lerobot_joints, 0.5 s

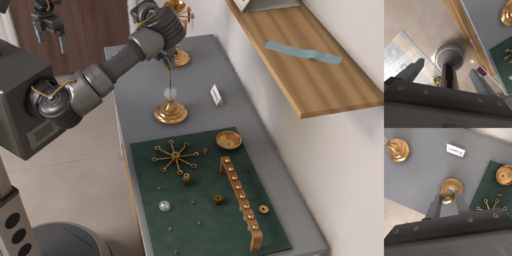R joints 116 23 -120 96 -64 0 -12, 633 -216 261, 37 -5 -93, -13 -99 0, 32. L joints 135 20 -102 130 -64 34 -157, 365 120 365, 0 0 -100, 0 -100 0, 110. Torso joints 764. Base. Camera -570 -1138 1312, 61 41 -68, 57 -82 1
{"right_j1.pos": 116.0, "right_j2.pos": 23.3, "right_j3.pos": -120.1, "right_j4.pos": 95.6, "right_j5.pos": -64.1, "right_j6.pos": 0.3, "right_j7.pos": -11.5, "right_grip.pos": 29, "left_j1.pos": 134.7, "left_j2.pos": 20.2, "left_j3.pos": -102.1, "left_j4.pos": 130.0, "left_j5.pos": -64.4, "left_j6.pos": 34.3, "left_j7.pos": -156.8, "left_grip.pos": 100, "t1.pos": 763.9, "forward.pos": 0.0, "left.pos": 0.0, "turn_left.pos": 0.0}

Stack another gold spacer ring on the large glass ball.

{"right_j1.pos": 111.8, "right_j2.pos": 23.6, "right_j3.pos": -125.0, "right_j4.pos": 110.8, "right_j5.pos": -59.9, "right_j6.pos": -32.5, "right_j7.pos": 1.5, "right_grip.pos": 0, "left_j1.pos": 134.7, "left_j2.pos": 20.1, "left_j3.pos": -102.2, "left_j4.pos": 129.4, "left_j5.pos": -64.6, "left_j6.pos": 34.5, "left_j7.pos": -157.3, "left_grip.pos": 100, "t1.pos": 762.6, "forward.pos": 0.1, "left.pos": 0.0, "turn_left.pos": 0.0}
